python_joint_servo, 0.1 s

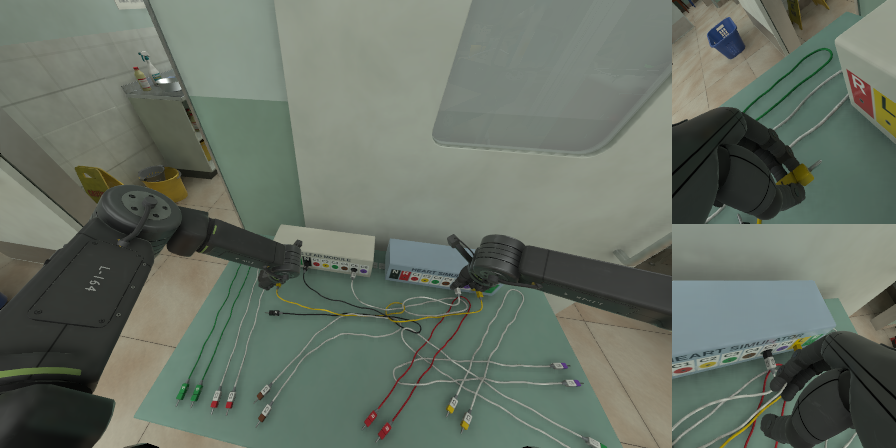R joints 78 73 -100 124 -129 77 -57, 433 -311 173, 1 30 -95, 49 -83 -26, 19, tips 12 23 104, 20 55 105, 5 55 105, -9 34 55, -18 33 50. L joints 89 21 -137 92 -115 68 -12, 507 186 55, 13 -16 -98, -18 -97 14, 8, tips 13 -28 104, 19 -49 105, 5 -49 105, -8 -35 47, -18 -35 42. Torso joints 800. Base. Camera 135 -1 692, 70 0 -71, 1 -100 0
right.servo_j([1.365, 1.280, -1.748, 2.171, -2.256, 1.353, -0.990])
right.gripper.move(0.019)
right.move_thumb(0.012, 0.023, 0.104)
right.move_index(0.020, 0.055, 0.105)
right.move_middle(0.005, 0.055, 0.105)
right.move_ring(-0.009, 0.034, 0.055)
right.move_little(-0.018, 0.033, 0.050)
left.servo_j([1.556, 0.366, -2.388, 1.600, -2.004, 1.182, -0.202])
left.gripper.move(0.008)
left.move_thumb(0.013, -0.028, 0.104)
left.move_index(0.019, -0.049, 0.105)
left.move_middle(0.005, -0.049, 0.105)
left.move_ring(-0.008, -0.035, 0.047)
left.move_little(-0.018, -0.035, 0.042)
torso.move(0.800)
base.move(0.000, 0.000, 0.000)

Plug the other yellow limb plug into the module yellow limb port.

right.servo_j([1.364, 1.280, -1.748, 2.172, -2.258, 1.352, -0.990])
right.move_index(0.020, 0.056, 0.105)
right.move_middle(0.005, 0.056, 0.105)
right.move_ring(-0.009, 0.034, 0.056)
right.move_little(-0.018, 0.033, 0.049)
left.servo_j([1.537, 0.356, -2.386, 1.566, -2.011, 1.170, -0.212])
left.gripper.move(0.000)
left.move_thumb(0.013, -0.045, 0.098)
left.move_index(0.019, -0.042, 0.102)
left.move_middle(0.005, -0.042, 0.102)
left.move_ring(-0.009, -0.035, 0.047)
